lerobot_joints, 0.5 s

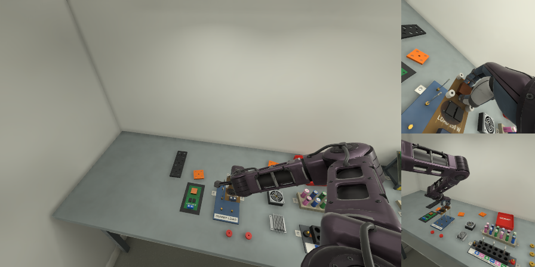R joints 64 65 -110 110 11 -67 117, 444 -329 136, 10 -7 -99, 82 -56 12, 23, tips 12 21 104, 19 57 105, 5 57 105, -8 34 48, -18 34 43. Torso joints 879. Base. Camera 129 -37 759, 69 -30 -66, -41 -91 0
{"j1.pos": 64.0, "j2.pos": 64.6, "j3.pos": -109.8, "j4.pos": 110.0, "j5.pos": 11.0, "j6.pos": -66.8, "j7.pos": 116.8, "grip.pos": 29, "thumb_x.pos": 12.3, "thumb_y.pos": 20.9, "thumb_z.pos": 104.4, "index_x.pos": 19.4, "index_y.pos": 56.5, "index_z.pos": 105.1, "middle_x.pos": 5.2, "middle_y.pos": 56.6, "middle_z.pos": 105.0, "ring_x.pos": -7.8, "ring_y.pos": 34.0, "ring_z.pos": 47.8, "little_x.pos": -17.9, "little_y.pos": 34.2, "little_z.pos": 43.1, "t1.pos": 879.4, "forward.pos": 0.0, "left.pos": 0.0, "turn_left.pos": 0.0}

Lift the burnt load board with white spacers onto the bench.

{"j1.pos": 56.0, "j2.pos": 73.5, "j3.pos": -111.4, "j4.pos": 109.0, "j5.pos": -0.5, "j6.pos": -58.0, "j7.pos": 123.3, "grip.pos": 10, "thumb_x.pos": 13.5, "thumb_y.pos": 39.0, "thumb_z.pos": 99.4, "index_x.pos": 19.1, "index_y.pos": 47.4, "index_z.pos": 103.1, "middle_x.pos": 4.5, "middle_y.pos": 47.8, "middle_z.pos": 101.7, "ring_x.pos": -8.8, "ring_y.pos": 35.0, "ring_z.pos": 46.8, "little_x.pos": -17.9, "little_y.pos": 35.2, "little_z.pos": 43.1, "t1.pos": 879.4, "forward.pos": -0.1, "left.pos": 0.0, "turn_left.pos": 0.0}
